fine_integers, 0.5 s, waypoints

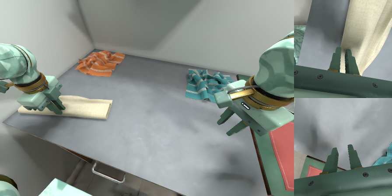R 432 -142 893, 0 0 -100, 77 64 0, 24. L 358 419 823, 0 0 -100, 97 23 0, 12. Base. Head 18 50. Camera 223 23 1189, 61 20 -77, 31 -95 0
43165,-14188,89321,-13254,-28459,68,2424,35791,41858,82296,-19477,-24616,-17,1156,0,0,0,3158,8719

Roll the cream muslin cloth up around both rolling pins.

43231,-14135,89309,-13252,-28456,81,2424,38001,42386,81880,-19476,-24580,66,1179,21,-1,0,3155,8716
